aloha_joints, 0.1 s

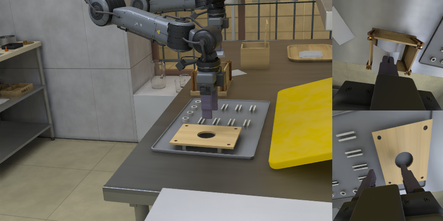R joints 30 9 11 51 -12 -82 -5, 578 -374 87, 0 0 -100, 5 -100 0, 62. L joints 10 -8 -7 92 -28 -104 42, 470 114 165, 0 0 -100, 10 -99 0, 2. Torso joints 658. Base. Camera 920 -1506 523, -37 86 -34, 93 37 -7
[0.170, -0.134, -0.128, 1.598, -0.489, -1.807, 0.729, 0.03, 0.519, 0.149, 0.192, 0.897, -0.204, -1.429, -0.088, 0.66, 0.658, 0.000, 0.000, 0.000]

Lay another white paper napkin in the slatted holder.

[0.168, -0.104, -0.152, 1.541, -0.480, -1.739, 0.746, 0.05, 0.518, 0.148, 0.192, 0.897, -0.204, -1.429, -0.088, 0.66, 0.658, 0.000, 0.000, 0.000]
